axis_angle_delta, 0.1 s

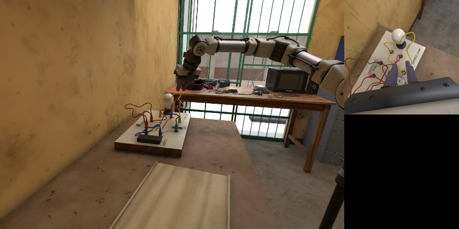R 822 -236 205, 37 -36 -86, -70 -72 -1, 22. Base. Camera 610 628 360, 27 -91 -31, -96 -29 3

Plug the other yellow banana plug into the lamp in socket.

position: -1.0 -0.1 0.7; rotation: 0.58 0.76 -0.29 1.7
base: 0.0 0.0 0.0
